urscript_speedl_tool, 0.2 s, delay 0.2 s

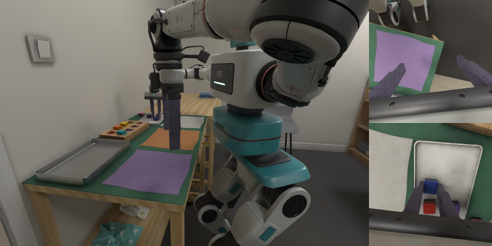R -191 328 1161, 0 100 0, -98 0 19, 32. L -37 175 449, 0 100 0, 20 0 -98, 128. Base. Camera 357, 0 31 95, 100 1 0

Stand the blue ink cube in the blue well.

speedl(in_tool([0.000, 0.000, -0.044, 0.00, 0.00, 0.00]), a=5) # right
rq_move(202) # right
speedl(in_tool([0.000, 0.000, 0.000, 0.00, 0.00, 0.00]), a=5) # left
rq_move(0) # left
set_base([0.000, 0.000, 0.00])
